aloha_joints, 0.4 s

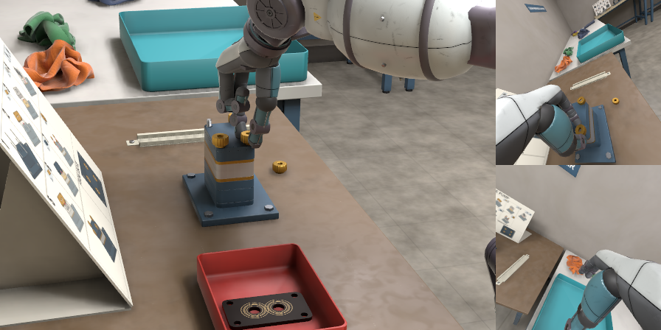R joints 29 106 -4 127 84 -58 42, 545 -429 444, 0 0 -100, 100 0 0, 119, tips 21 -14 152, 30 130 154, 6 130 155. L joints 71 54 -65 101 84 -55 -26, 683 200 133, 1 1 -100, -46 89 0, 8, tips 21 -37 153, 24 -77 155, 9 -55 83. Torso joints 524. Camera 837 1342 585, -12 -91 -40, -99 13 1
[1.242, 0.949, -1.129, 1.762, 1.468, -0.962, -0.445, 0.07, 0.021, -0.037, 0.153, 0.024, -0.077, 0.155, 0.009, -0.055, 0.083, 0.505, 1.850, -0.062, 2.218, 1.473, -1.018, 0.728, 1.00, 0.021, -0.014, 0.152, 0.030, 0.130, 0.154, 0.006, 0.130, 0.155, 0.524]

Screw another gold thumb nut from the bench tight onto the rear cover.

[1.318, 0.814, -1.140, 1.527, 1.808, -1.326, -1.228, 0.00, 0.023, -0.054, 0.148, 0.026, -0.062, 0.150, 0.009, -0.056, 0.079, 0.517, 1.850, -0.070, 2.218, 1.476, -1.019, 0.726, 1.00, 0.021, -0.014, 0.152, 0.030, 0.130, 0.154, 0.006, 0.130, 0.155, 0.524]
